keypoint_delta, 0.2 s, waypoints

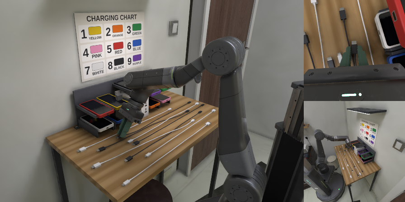R -117 508 792, -41 86 -30, -59 0 81, 15. Camera 1384, 1 41 91, 100 -2 0

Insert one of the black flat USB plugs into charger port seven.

R511482491478501526501501506
